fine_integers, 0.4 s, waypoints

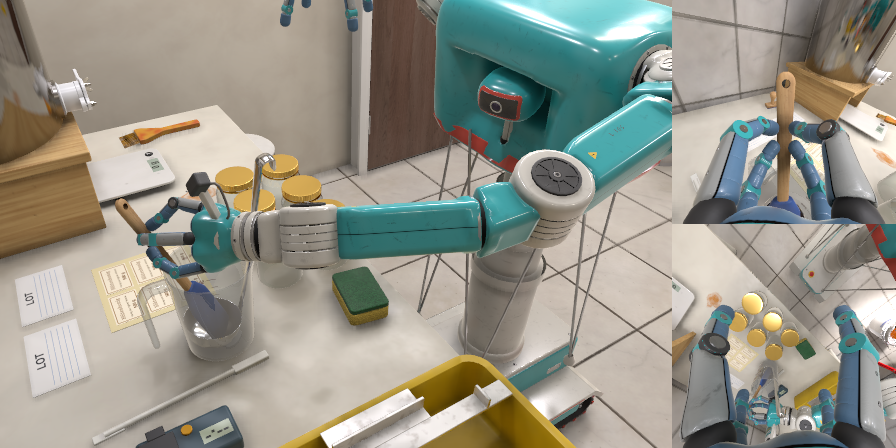R 437 -92 397, 0 0 -100, 0 100 0, 126, tips 0 -73 123, 72 0 123, 0 72 123, -72 0 123. L 789 74 204, 70 -68 -21, -28 -53 80, 18, tips 0 16 122, 17 0 122, 0 -16 121, -16 0 122. Camera 861 669 633, -40 -70 -59, -87 50 -1
43715,-9241,39697,11,-31393,-1,12610,0,-7254,12323,7235,0,12329,0,7235,12329,-7235,0,12329,78878,7448,20383,18875,1812,9941,1849,0,1631,12203,1654,0,12170,0,-1559,12137,-1614,0,12194

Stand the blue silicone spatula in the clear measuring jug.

43729,-9242,39687,11,-31404,-2,12610,0,-7253,12323,7235,0,12329,0,7235,12329,-7235,0,12329,78893,7412,20343,18765,1828,9951,3217,0,2737,12304,2663,0,12271,0,-2662,12238,-2613,0,12293
